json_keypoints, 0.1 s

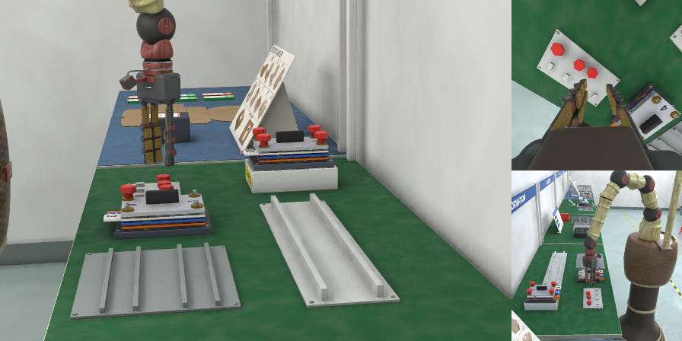R 482 260 903, -1 -1 -100, 64 -77 0, 41. Base. Camera 469 -1563 1277, 12 97 -22, 99 -12 -2
{"arm": {"points": [483.7, 260.5, 1023.5, 462.9, 282.8, 903.5, 502.0, 236.3, 903.5]}, "base": [0.0, 0.0, 0.000]}

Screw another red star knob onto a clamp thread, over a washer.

{"arm": {"points": [489.1, 274.6, 1012.6, 461.7, 287.4, 892.6, 516.6, 261.2, 892.7]}, "base": [0.1, 0.0, 0.000]}
